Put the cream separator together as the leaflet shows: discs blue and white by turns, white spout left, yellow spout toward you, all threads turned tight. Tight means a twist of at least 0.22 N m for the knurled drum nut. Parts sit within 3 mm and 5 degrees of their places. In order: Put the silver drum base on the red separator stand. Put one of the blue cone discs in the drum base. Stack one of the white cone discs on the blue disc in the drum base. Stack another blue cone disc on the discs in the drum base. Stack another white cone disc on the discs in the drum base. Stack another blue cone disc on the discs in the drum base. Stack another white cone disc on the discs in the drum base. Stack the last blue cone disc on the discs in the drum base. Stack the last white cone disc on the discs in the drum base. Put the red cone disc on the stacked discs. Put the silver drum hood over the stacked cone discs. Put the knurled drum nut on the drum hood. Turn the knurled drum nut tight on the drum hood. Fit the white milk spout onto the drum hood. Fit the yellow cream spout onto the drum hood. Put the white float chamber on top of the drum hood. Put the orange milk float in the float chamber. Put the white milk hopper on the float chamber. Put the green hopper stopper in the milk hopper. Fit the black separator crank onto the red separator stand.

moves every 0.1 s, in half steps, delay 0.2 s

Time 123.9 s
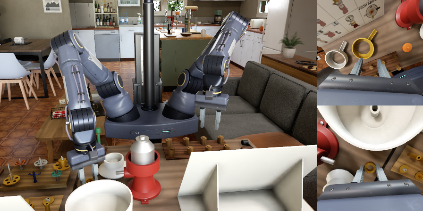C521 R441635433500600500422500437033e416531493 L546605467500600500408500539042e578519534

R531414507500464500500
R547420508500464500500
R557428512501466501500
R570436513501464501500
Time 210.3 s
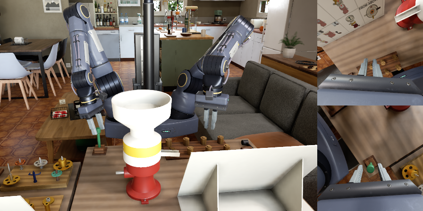C521 R434629503524597490462500407045e408510555 L546605467500600500408500539014e583523532

R500500503500500500460
R501500501500500500460
R501498501500500500460
R499498501
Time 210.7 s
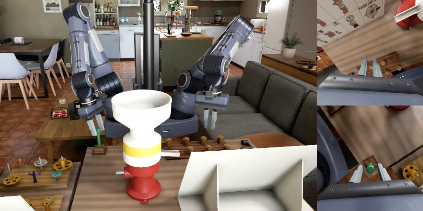C521 R434629504524597490462500407045e409510555 L546605467500600500408500539014e583523532

hold
R500500503500500500465
hold
hold
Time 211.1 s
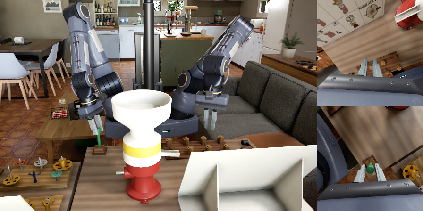C521 R434629503524597490462500407021e409510555 L546605467500600500408500539014e583523532

hold
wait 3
R501478501
R501454501
R500426500
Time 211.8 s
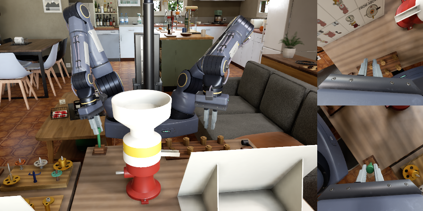C521 R434629504524597491462500407020e408511558 L546605467500600500408500539014e583523532

R501406499
R504396496
R510392490
R515394484
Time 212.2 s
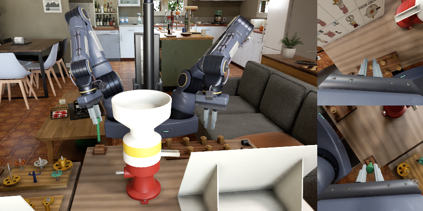C521 R435611503524597490462500407020e403517577 L546605467500600500408500539014e583523532

R519396479
R524398474
R528402466
R535404459
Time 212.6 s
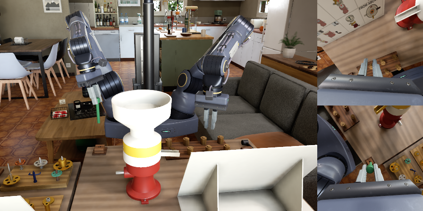C521 R438588499523597490462500407020e401519578 L546605467500600500408500539014e583523532

R539408455
R545412449
R547416443
R551422439
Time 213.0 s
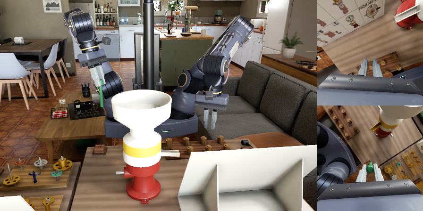C521 R445567490523597490462500407020e403514567 L546605467500600500408500539014e583523532

R554430436
R557436433
R559440430
R561440428
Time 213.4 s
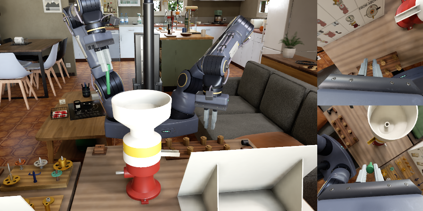C521 R456551477523597491462500407020e410509549 L546605467500600500408500539014e583523532

R562444427
R564454425
R565466421
R566492420
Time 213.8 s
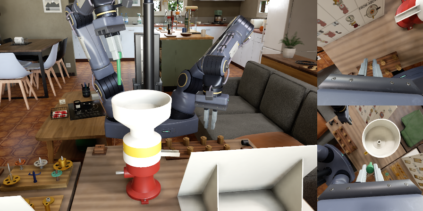C521 R469538461524597491462500407020e422509529 L546605467500600500408500539014e583523532

R563524422
R550562440
R531586463
R515590481 L497498503
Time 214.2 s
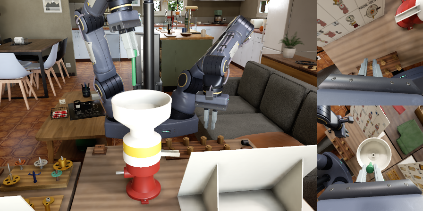C521 R483539444524597491462501407020e434513513 L546605467500600500408500539014e583523532

R505578491
R501550499
R499524501
R499508501
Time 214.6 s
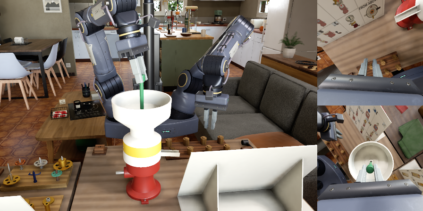C521 R486557440524597491462500407020e432513512 L546605467500600500408500539014e583523532

hold
hold
hold
R500510503
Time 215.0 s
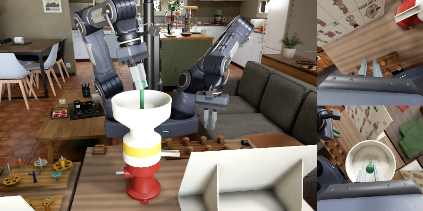C521 R486559440524597490462500407020e432513513 L546605467500600500408500539014e583523532

R500520503
R499522504
R497520503
R499520501
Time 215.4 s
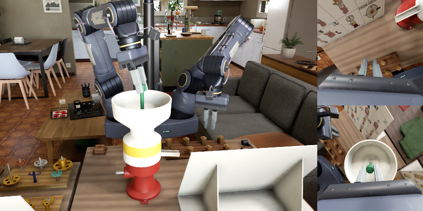C521 R486563440524597491462500407020e431513513 L546605467500600500408500539014e583523532

R499518501
R499510501
hold
R500500503
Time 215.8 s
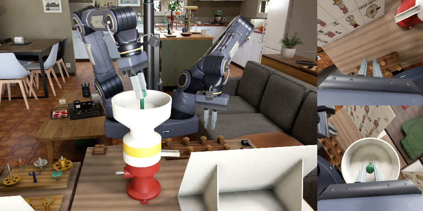C521 R486566440524597490462500407020e431513513 L546605467500600500408500539014e583523532

hold
R500500503500500500520
hold
hold
hold
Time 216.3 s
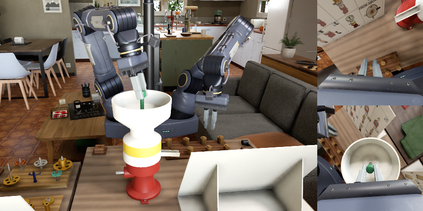C521 R486566440524597490462500407020e431513513 L546605467500600500408500539014e583523532

hold
hold
hold
hold
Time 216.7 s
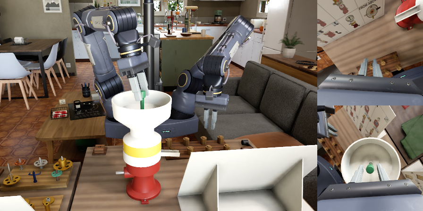C521 R487566440524597490462500407040e431513513 L546605467500600500408500539014e583523532

hold
hold
hold
R499478501 L514486505
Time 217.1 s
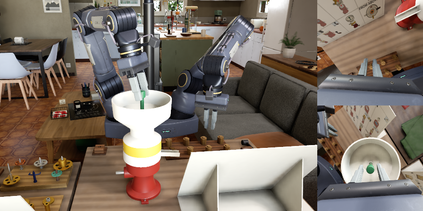C521 R487566440524597490462500407040e431513513 L546605467500600500408500539014e583523532

R500454503500498500500 L533470506e509494525
R512430511500494500500 L554452509e510490539
R529424519499492499500 L573440510
R557460533499490499500 L580434511
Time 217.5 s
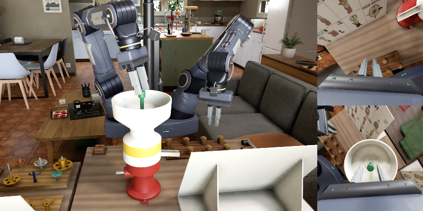C521 R487557441524597491464500407040e433513512 L553599468500600500408500539014e584521538

R578506548501488499500 L581432512
R587534553501488499500 L581432512
R587540553499490499500 L583430511
R590544553499490499500 L583430511
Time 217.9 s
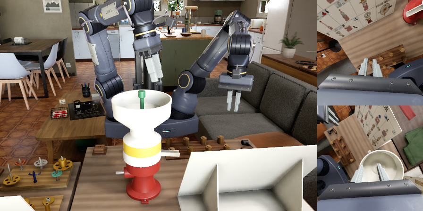C521 R503556450526596493472501404040e437513513 L571585470500600500408500539014e583517547

R588544552500490497500 L581430512
R584542550500490497500 L580432511
R586542555500490497500 L581430510
R586542555500490497500 L580432511
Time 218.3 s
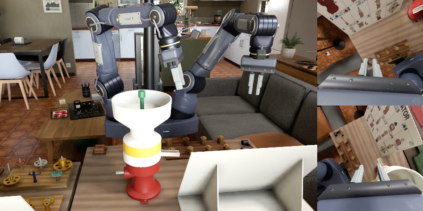C521 R522566461527596495479500402040e445513513 L589569473500600500408500539014e583516551

R586542552500490497500 L571442511
R587544553500490497500 L553474508e518514489
R586542552500490497500 L528508505
R584540550500490497500 L510512504
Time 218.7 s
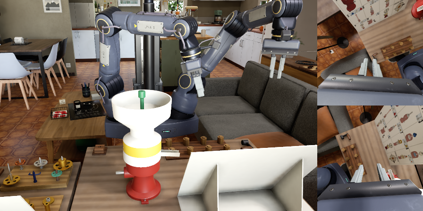C521 R539574471528596496486501401040e452514512 L603558474500600500408500539014e584518549

R584542553500490497500
R583542552500490497500
R584542550500490497500
R584544550500490497500
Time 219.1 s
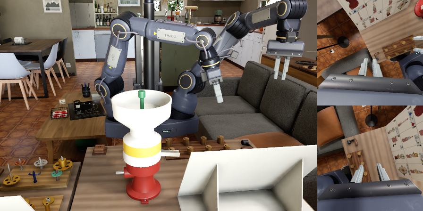C521 R558584483530595499493501400040e466518511 L606560475500600500408500539014e586519549

R581548551499490499500
R578556548500490497500
R574566547498488496500
R565574541498488496500
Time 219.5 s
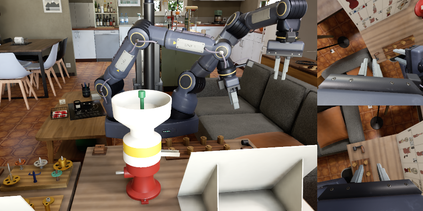C521 R579596495531595501502501400040e486528512 L606560475500600500408500539014e586519549

R558582537500488497500
R546590529500488497500
R538596524500488497500
R528598517500490497500
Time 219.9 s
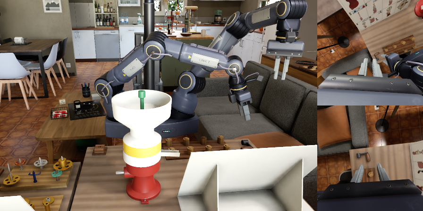C521 R592612502532595504510501401040e496537513 L606560475500600500408500539014e586519549

R518600513500490497500
R509584508500492497500
R502560504500494497500
R499534501
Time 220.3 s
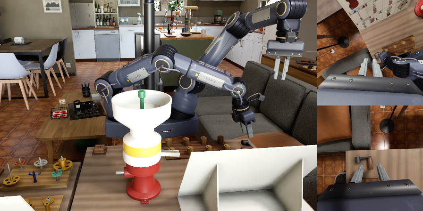C521 R598636506533594507519501402040e506552512 L606560475500600500408500539014e586519549

R499514501
hold
hold
hold
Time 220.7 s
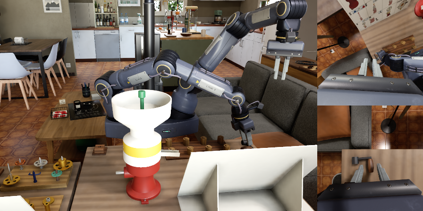C521 R598641506533594507520500402040e507555511 L606560475500600500408500539014e586519549

hold
R496498502
hold
R496498502 L496498502
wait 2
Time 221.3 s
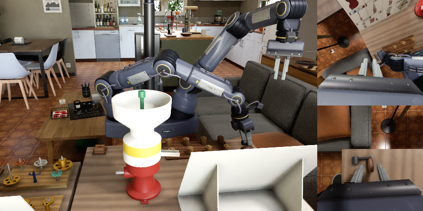C521 R597641506533594507520500402040e506554511 L606560475500600500408500539014e586519549

hold
R497510503
R496522502
R497532500
R499538501500502500500
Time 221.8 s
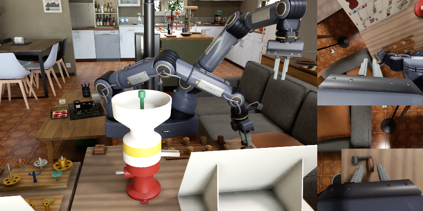C521 R597643506533594507520501402040e507554511 L606560475500600500408500539014e586519549

R497534503
R497524503
R497514500
hold
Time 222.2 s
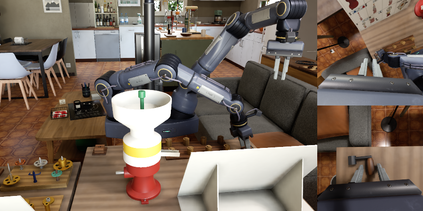C521 R597651506533594507519501402040e508559510 L606560475500600500408500539014e586519549

hold
R497498503499500499460
hold
hold
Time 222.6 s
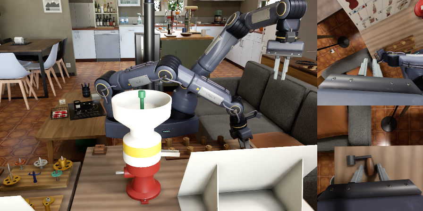C521 R597651506534594507519500402040e508559510 L606560475500600500408500539014e586519549

hold
hold
hold
hold
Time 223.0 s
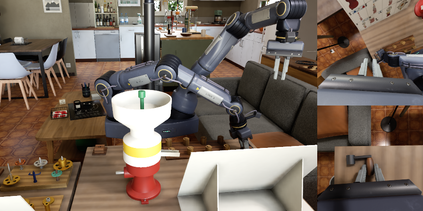C521 R597651506534594507519500402023e508559511 L606560475500600500408500539014e586519549

hold
R499478501
R493456502
R472434507497500500500 L497498503
R445424512496500499500
R428424513494500497500
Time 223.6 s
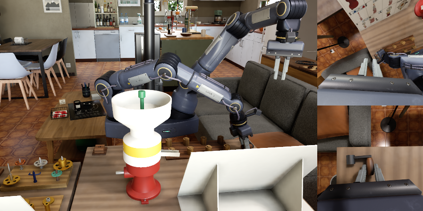C521 R596646506534594506519500402023e505552511 L606560475500600500408500539014e586519549

R418430509493502499500
R411440505493502499500
R404448504493500499500
R400460500493500499500
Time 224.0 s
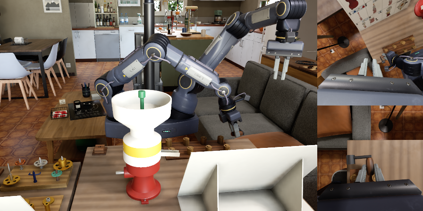C521 R580630508535594501518494402023e490532513 L606560475500600500408500539014e586519549

R398470496492502500500
R394480491492502500500
R391488492493502499500
R392492487493500499500
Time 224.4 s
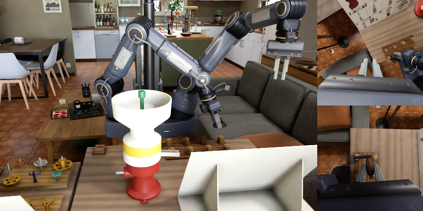C521 R559622507536593495518488402023e473518517 L606560475500600500408500539014e586519549

R393494489493500499500
R392496487493502499500
R395496487493502499500
R393496483493500499500
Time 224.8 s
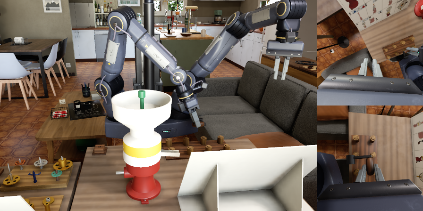C521 R538621504538592490517483403023e460512520 L606560475500600500408500539014e586519549

R395496482493500499500
R393498477493502499500
R397500476493502499500
R397500470493500499500
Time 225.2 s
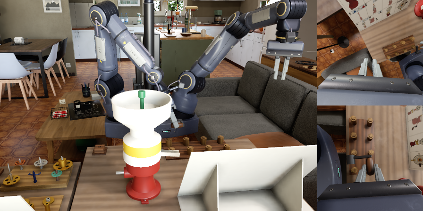C521 R512620500539591485516477404023e438508525 L606560475500600500408500539014e586519549

R397500464493500499500
R398502463493502499500
R399502459493502499500
R408504458493502499500e457506529
